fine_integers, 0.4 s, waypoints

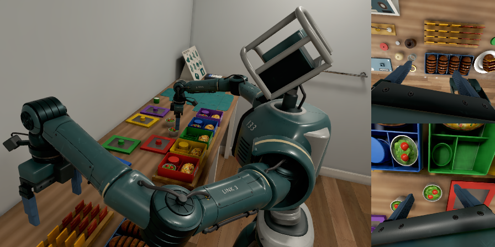R 503 -519 69, 0 0 -100, -27 96 0, 99. L 498 421 279, 1 0 -100, -18 -98 0, 102. Base. Camera 127 818 714, 22 -88 -42, -96 -27 8
50308,-51919,6856,-4200,31080,45,9935,49783,42113,27915,31284,-2811,84,10197,0,0,0

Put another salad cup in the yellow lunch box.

51715,-52204,5725,-4272,31075,48,6485,49811,42112,27906,31285,-2812,83,10197,-9,6,0
